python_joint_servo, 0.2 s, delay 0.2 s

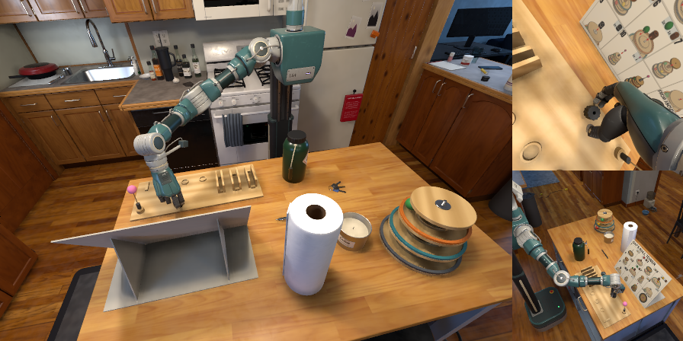R joints 29 62 -11 52 72 -77 -48, 466 -609 53, -29 -9 -95, 91 29 -30, 45, tips 15 17 124, 24 77 126, 6 76 125, -10 40 66, -21 39 60. Torso joints 816. Base. Camera 1129 -450 667, -75 17 -64, 25 97 -4
arm.servo_j([0.508, 1.080, -0.191, 0.904, 1.258, -1.341, -0.834])
arm.gripper.move(0.045)
arm.move_thumb(0.015, 0.017, 0.124)
arm.move_index(0.024, 0.077, 0.126)
arm.move_middle(0.006, 0.076, 0.125)
arm.move_ring(-0.010, 0.040, 0.066)
arm.move_little(-0.021, 0.039, 0.060)
torso.move(0.816)
base.move(0.000, 0.000, 0.000)

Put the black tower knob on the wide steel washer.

arm.servo_j([0.512, 1.051, -0.203, 0.864, 1.243, -1.313, -0.857])
arm.gripper.move(0.032)
arm.move_thumb(0.015, 0.023, 0.124)
arm.move_index(0.024, 0.068, 0.126)
arm.move_middle(0.006, 0.068, 0.125)
